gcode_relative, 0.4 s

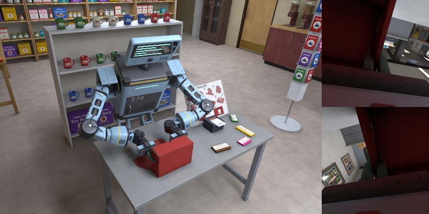R 566 -118 101, 98 12 -14, -12 99 0, 9. L 537 121 101, 98 13 -14, -14 99 0, 9. Base. Camera 1467 -546 1014, -78 39 -49, 43 90 4

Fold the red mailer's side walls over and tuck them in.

T1 G91 G1 X3.4 Y-0.3 Z8.0 A-2.0 B16.9 C-0.3 S6.9
T2 G91 G1 X4.0 Y-0.5 Z8.0 A-2.1 B17.1 C-0.6 S6.8
